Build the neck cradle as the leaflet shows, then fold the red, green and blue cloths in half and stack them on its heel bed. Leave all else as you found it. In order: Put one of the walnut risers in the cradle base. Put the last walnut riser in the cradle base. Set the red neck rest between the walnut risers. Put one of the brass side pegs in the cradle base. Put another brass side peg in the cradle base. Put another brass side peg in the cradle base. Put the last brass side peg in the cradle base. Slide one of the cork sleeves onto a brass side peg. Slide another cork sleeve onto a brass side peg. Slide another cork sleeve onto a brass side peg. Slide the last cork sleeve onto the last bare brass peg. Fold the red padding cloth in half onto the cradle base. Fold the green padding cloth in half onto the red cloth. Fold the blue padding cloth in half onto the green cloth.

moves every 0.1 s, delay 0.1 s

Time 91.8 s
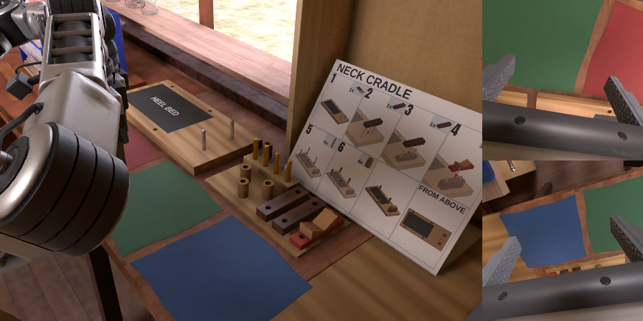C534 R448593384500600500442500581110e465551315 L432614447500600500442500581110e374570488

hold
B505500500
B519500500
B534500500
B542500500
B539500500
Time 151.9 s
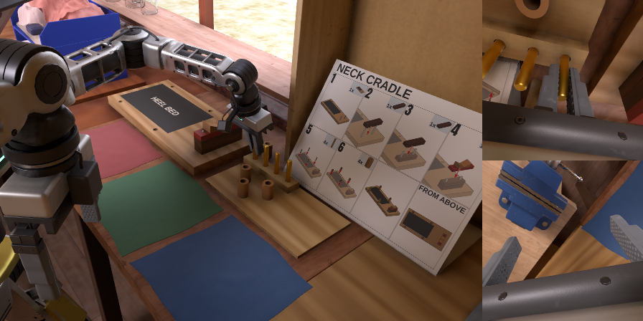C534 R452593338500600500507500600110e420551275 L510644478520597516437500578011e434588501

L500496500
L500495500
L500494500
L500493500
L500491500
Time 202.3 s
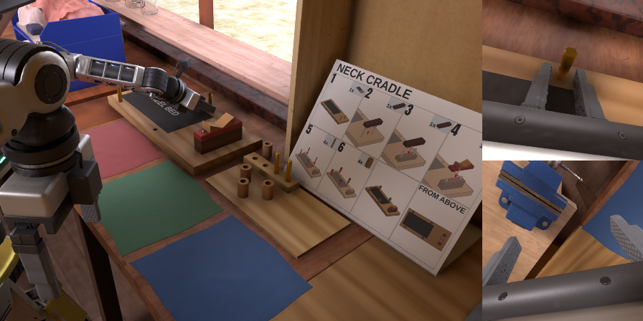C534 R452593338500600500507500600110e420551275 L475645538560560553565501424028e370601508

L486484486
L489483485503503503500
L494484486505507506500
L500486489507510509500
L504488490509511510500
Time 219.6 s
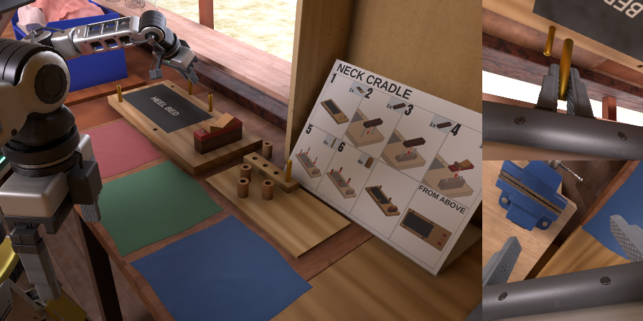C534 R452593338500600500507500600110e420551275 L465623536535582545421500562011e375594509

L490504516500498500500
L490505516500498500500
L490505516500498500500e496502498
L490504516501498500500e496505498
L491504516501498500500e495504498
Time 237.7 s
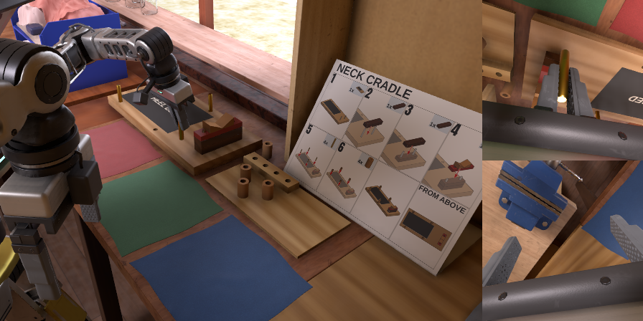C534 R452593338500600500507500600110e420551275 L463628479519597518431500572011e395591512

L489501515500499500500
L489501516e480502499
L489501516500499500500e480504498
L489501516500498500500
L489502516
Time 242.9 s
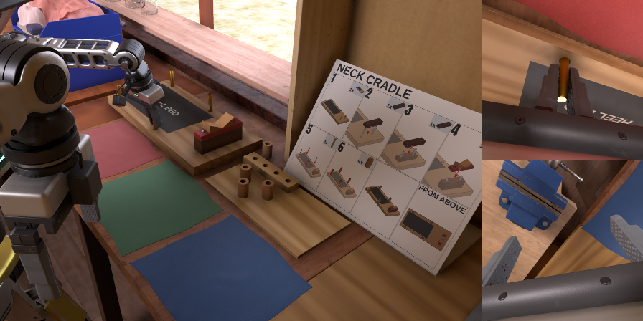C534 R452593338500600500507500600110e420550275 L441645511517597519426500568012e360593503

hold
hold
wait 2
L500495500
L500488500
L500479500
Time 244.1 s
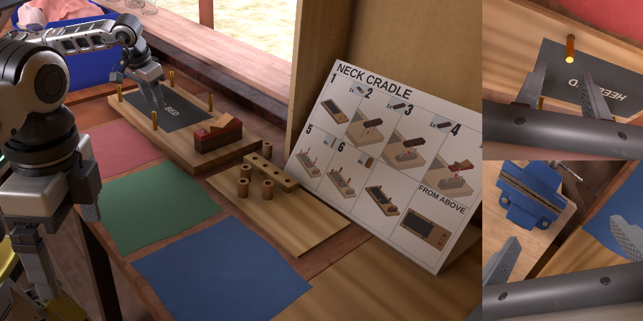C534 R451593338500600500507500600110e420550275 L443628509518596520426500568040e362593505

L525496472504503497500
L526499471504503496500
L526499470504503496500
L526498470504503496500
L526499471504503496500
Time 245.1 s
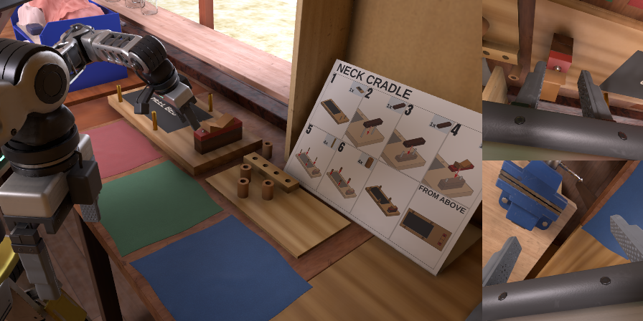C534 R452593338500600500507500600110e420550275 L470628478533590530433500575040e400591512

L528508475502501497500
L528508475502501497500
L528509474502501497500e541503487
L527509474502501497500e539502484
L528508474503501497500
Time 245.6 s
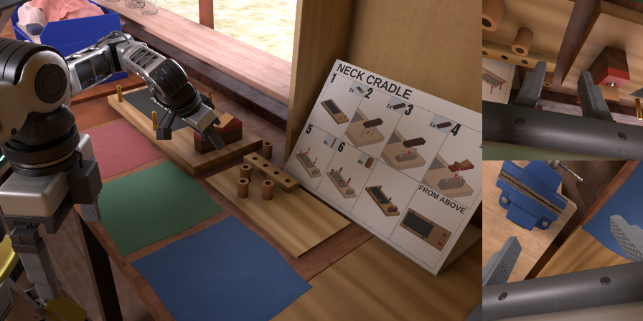C534 R452592338500600500507500600110e420550275 L486632464538587533435500576040e423593507

L528508474503502497500
L528509474502502497500
L526510475502501497500
L522517479502501497500
L517523484
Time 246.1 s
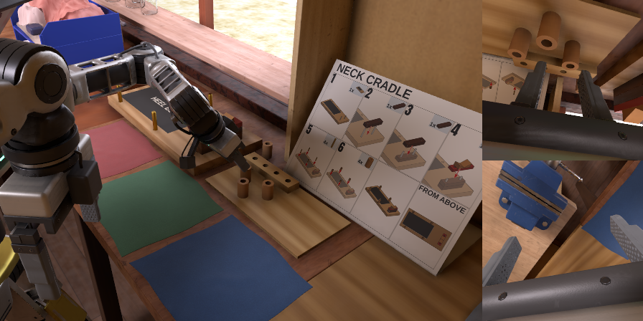C534 R452593338500600500507500600110e420550275 L500637450543583536436499577040e442596496

L509529492
L503529497
L500525500
L499517500
L499509500
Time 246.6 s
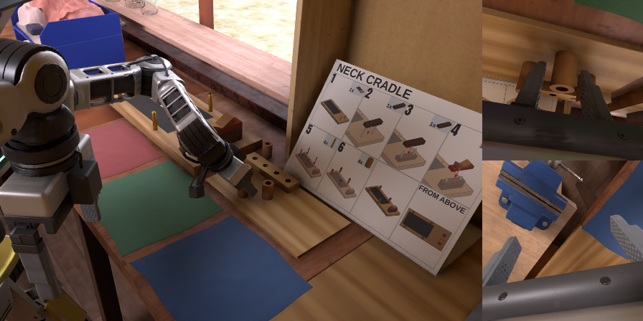C534 R452593338500600500507500600110e420550275 L503651447544582536437500578040e446602491

hold
hold
hold
L501500500500500500460
hold
L500500500
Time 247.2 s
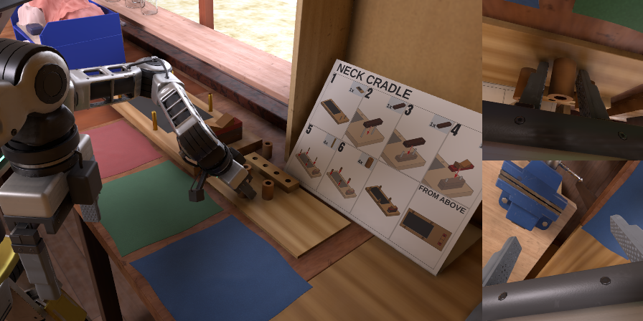C534 R452593338500600500507500600110e420550275 L503653447544582536437500578025e446603491

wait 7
L500499500
hold
L500498500
L500498500
L500497500
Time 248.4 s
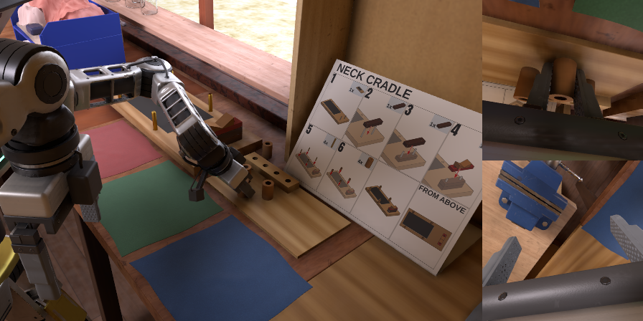C534 R452593338500600500507500600110e420550275 L503652447544582536437500578025e446602491

L500497500
L500496500
L500496500
L500495500
L500494500
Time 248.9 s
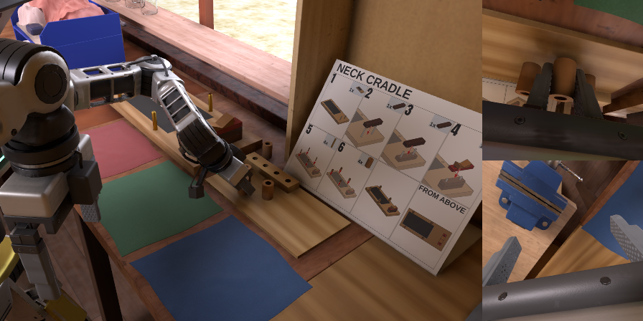C534 R452593338500600500507500600110e420550275 L503650447544582536437500578025e446602491

L500493500
L500493500
L500493500
L500491500500501500500
L499483502
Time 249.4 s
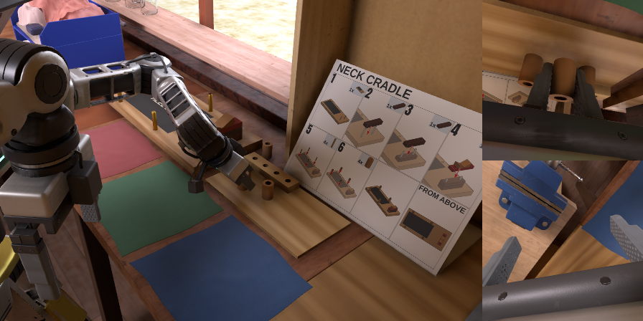C534 R452593338500600500507500600110e420550275 L503647447544582536437500578025e446600491

L498476504
L497477506500500499500
L496482509
L495486512500499500500
L494488514
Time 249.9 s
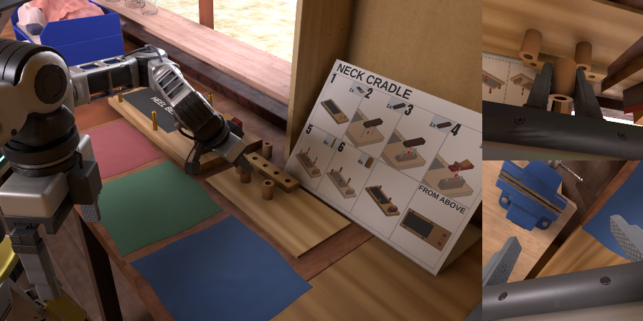C534 R452593338500600500507500600110e420550275 L502637450545582536438500578025e444596494

L494490515500499500500
L493491516501499500500
L493491516
L493490515500499500500
L493490515500498500500
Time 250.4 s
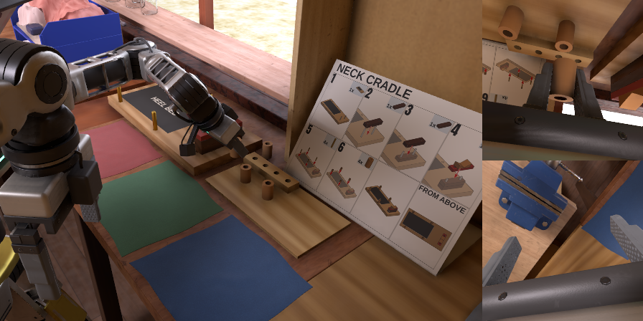C534 R452593338500600500507500600110e420550275 L498631459545582537436500577025e436594500

L493490516
L493490516
L493490515500499500500
L493491515
L493491516500499500500
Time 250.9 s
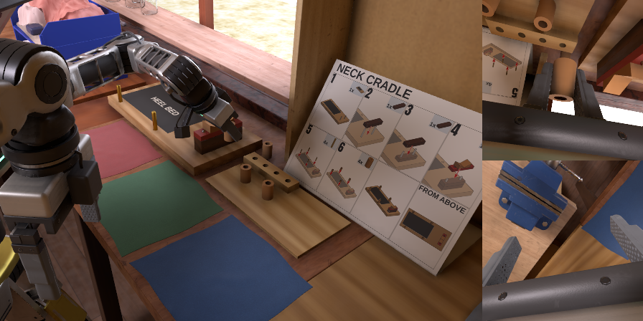C534 R452593338500600500507500600110e420550275 L495626466544581538435500576023e430592504

L493491516
L493492516500499500500
L492495517
L492496517500498501500
L491497517
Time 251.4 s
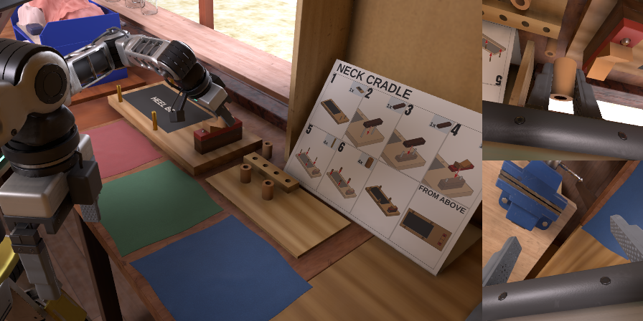C534 R452593338500600500507500600110e420550275 L490621476543582538434500575023e420591508

L491499517500498500500
L491500517
L491500518500499500500
L491500518500498500500
L491500517
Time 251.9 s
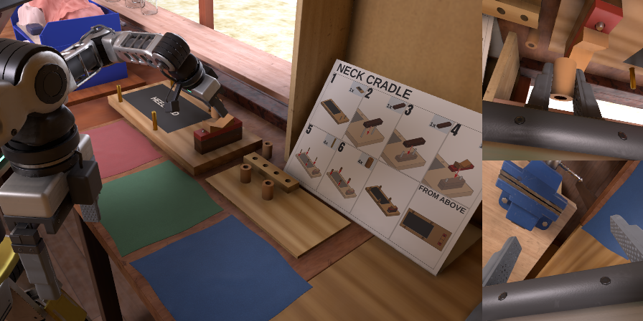C534 R452593338500600500507500600110e420550275 L486621484542582539432500573023e411591511

L491500517500498500500
L491500518
L491500518500498500500
L491500517
L492500515500499500500
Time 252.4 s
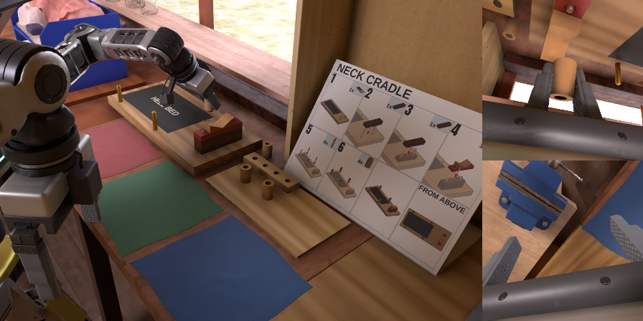C534 R452593338500600500507500600110e420550275 L481621495541582541429500571023e400591512

L493500513500499500500
L496500509
L497500506
hold
hold
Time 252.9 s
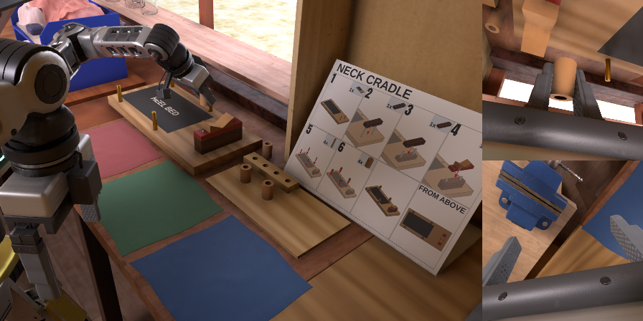C534 R452593338500600500507500600110e420550275 L478621500540582541428500570023e395590512

L500500500
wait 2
L499500501
L499500503500499500500
L498500504
L497500506
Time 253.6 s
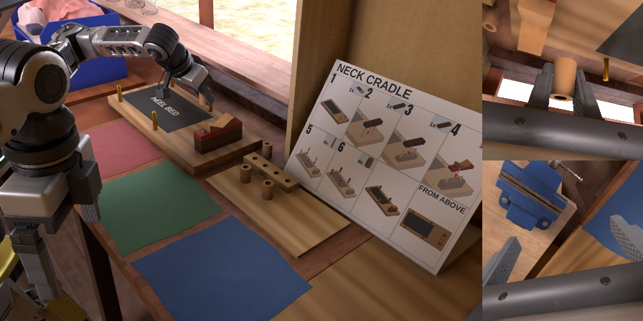C534 R452593338500600500507500600110e420550275 L478621501540582541428500569023e394590512

L496500507
L495501508500499500500e493503501
L493501512e490504499
L492501516500498500500
L491502517500498500500
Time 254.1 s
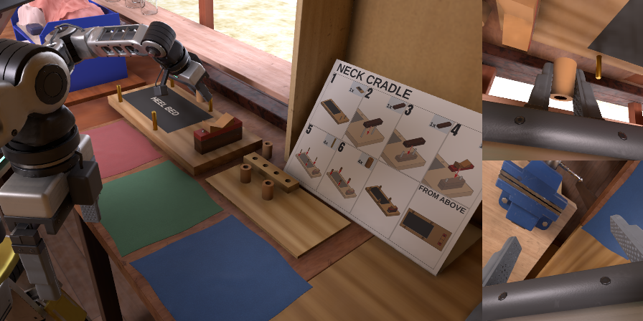C534 R452593338500600500507500600110e420551275 L475621506539582542427500568023e390591512

L490502517500498500500
L490503517500498500500
L491503517500498500500
L491502517500498500500
L490502517500498500500
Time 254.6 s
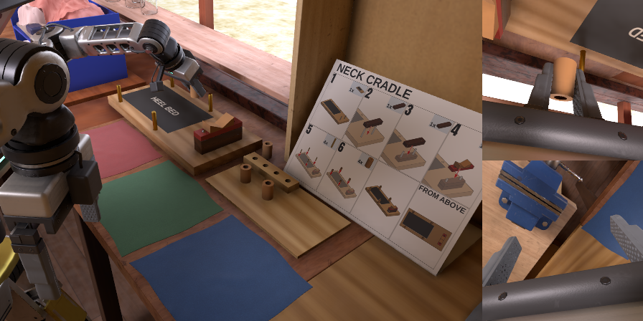C534 R452593338500600500507500600110e420551275 L470622515538582543424500565023e382591511

L490502517500498500500
L491503517501498500500
L491503517501498500500e490503498
L490502517500498500500
L490502518500498500500
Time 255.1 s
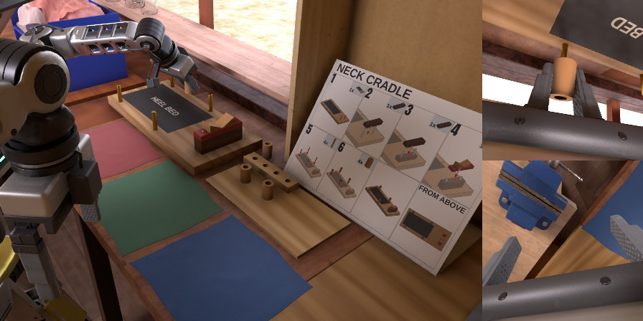C534 R452593338500600500507500600110e420550275 L465624524536582545422500563023e376591510

L490503517500498500500
L491503517500498500500
L491502517500498500500
L490502517500497500500
L490502517
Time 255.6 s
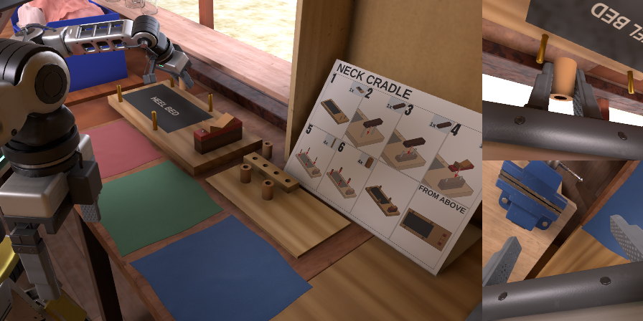C534 R452593338500600500507500600110e420550275 L460625535534582546419500559023e370591508

L491502517500498500500
L491502517500498500500e494504499
L491503517500498500500
L490503517500498500500
L490502517500498500500
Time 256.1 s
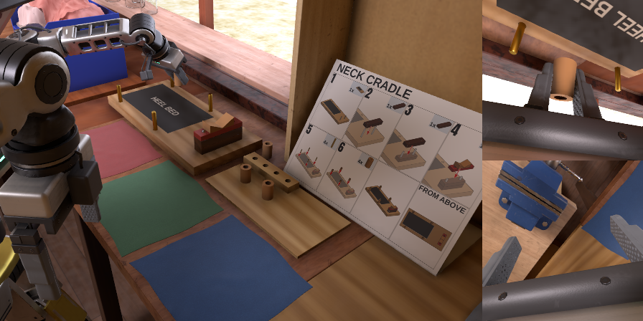C534 R452593338500600500507500600110e420550275 L455627544532582547417500556023e366592507

L490502517500498500500
L491502517500498500500
L491502517501498500500
L490503517501498500500
L490503517500498500500e497502500
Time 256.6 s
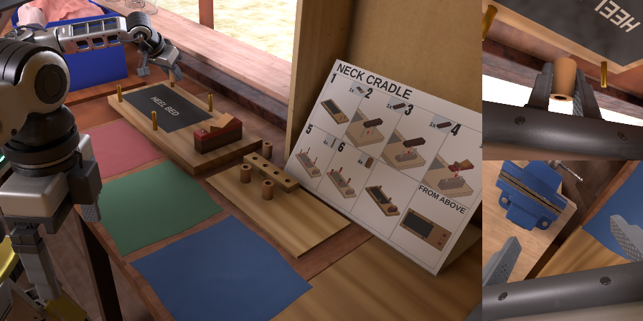C534 R452593338500600500507500600110e420550275 L450628552531582549416500554023e365592506

L490502517500498500500e499504499
L491502516500498500500
L492502517500498500500
L493502518500498500500
L494503518500498500500
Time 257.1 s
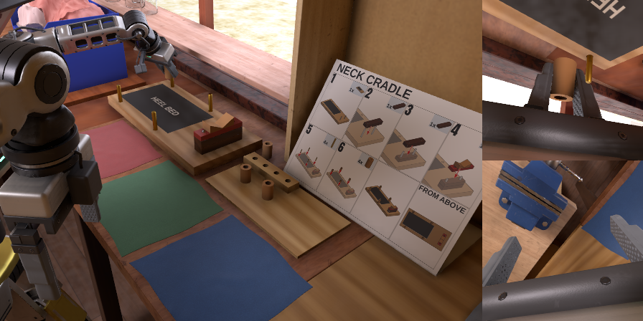C534 R452593338500600500507500600110e420551275 L445629562529582550414500550023e364593505

L495502519
L497502519
L499502519e508503502
L500502519e508504503
L500502519
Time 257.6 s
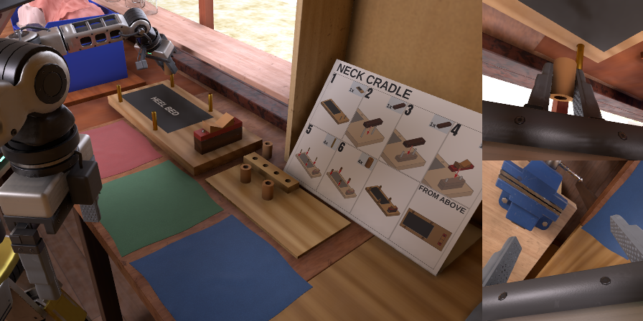C534 R452593338500600500507500600110e420550275 L444630573529582550413500549023e367593507

L500502519
L500502519
L500501518
L500501516
L500501512
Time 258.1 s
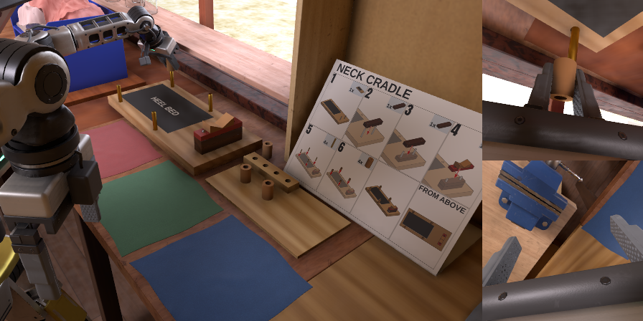C534 R452593338500600500507500600110e420550275 L444631582528582550413500549023e372593509

L500501508
hold
hold
L500500500
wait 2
L500501500
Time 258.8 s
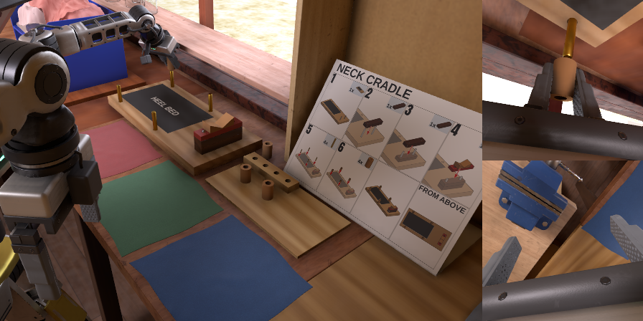C534 R452593338500600500507500600110e420550275 L444632585528582550413500549023e374593509

L500502501
L499504501
L499505501
L499505500
L500505500
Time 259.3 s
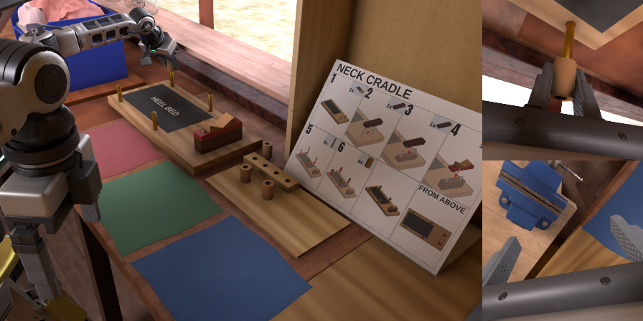C534 R452593338500600500507500600110e420550275 L444633585529582550413500549023e374593509

L500507500
L500509500
L500501501
hold
hold
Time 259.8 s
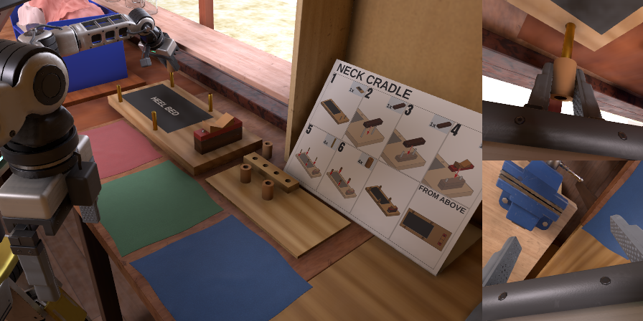C534 R452593339500600500507500600110e420550275 L444634585528582550413500549023e374593509

hold
hold
hold
L499500500
L499501499
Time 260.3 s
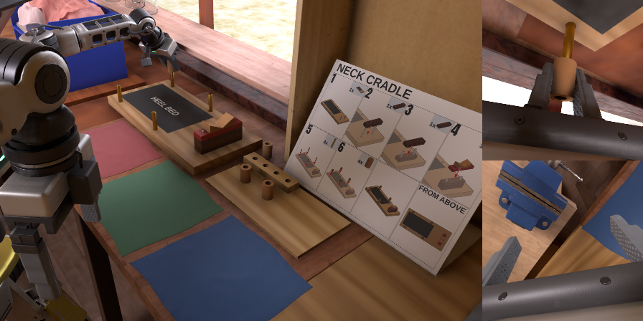C534 R452593338500600500507500600110e420550275 L444634585528582550413500549023e375593509

L500503499
L500505500
L500506500
L500506500
L500506500
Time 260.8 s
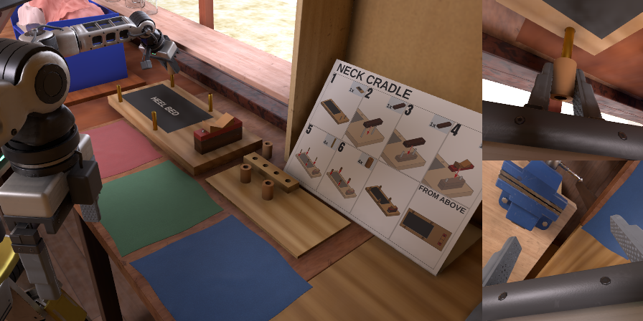C534 R452593338500600500507500600110e420550275 L444636585528582550413500549023e374593509

L500506500
L500506500
L500505500
L500505500
L499506500
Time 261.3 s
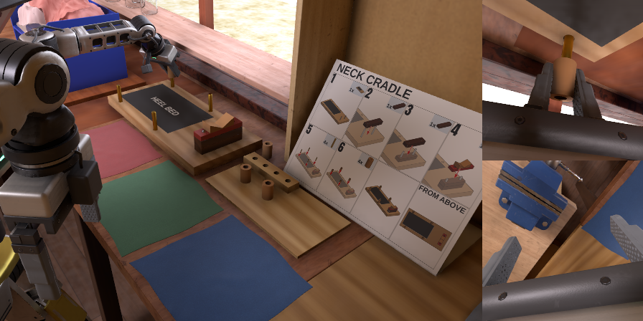C534 R452593338500600500507500600110e420550275 L443639585528582550413500549023e374593509

L500506500
L500506500
L500506500
L500506500
L500506500
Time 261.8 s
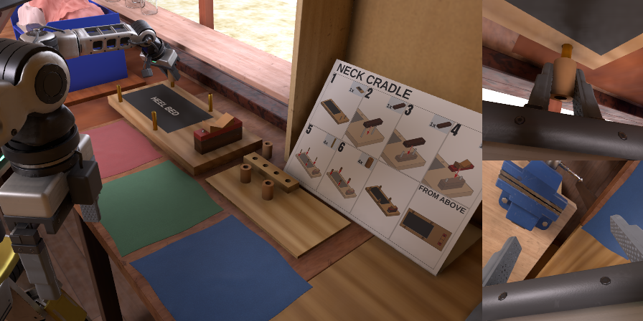C534 R452593338500600500507500600110e420550275 L443643585528582550413500549023e374593509

L500505500
L500505500
L500506500
L500506500
L500506500
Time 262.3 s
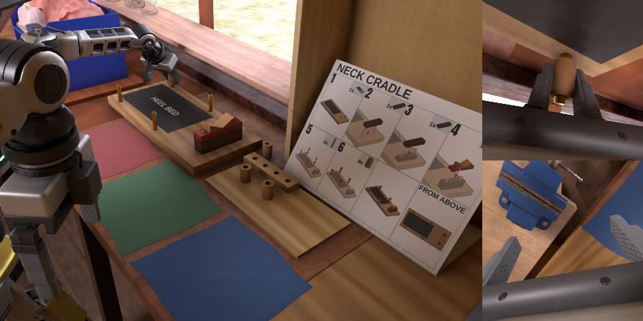C534 R452593338500600500507500600110e420550275 L443645585528582550413500549023e374593509

L500506500
L500504500
L500502500
hold
hold
L500501500500500500517
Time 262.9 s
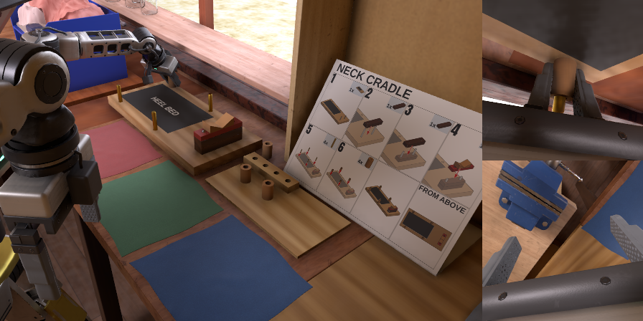C534 R452593338500600500507500600110e420550275 L443647585528582550413500549023e375593509

hold
hold
hold
hold
hold
L498495497e495503498
